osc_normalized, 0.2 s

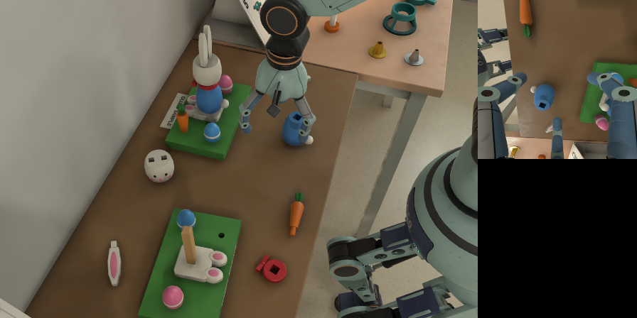R 332 -122 114, 1 0 -100, 71 -70 0, 106, tips 0 -61 147, 53 30 147, -53 30 147. Base. Camera 434 507 807, -3 -61 -79, -100 5 0

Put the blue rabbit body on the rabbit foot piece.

[-0.125, -0.120, -0.004, 0.005, 0.006, -0.386, -0.51, 0.000, 0.000, 0.000, 0.000, 0.000, 0.000, 0.000, 0.000, 0.000, 0.000, 0.000, 0.000]
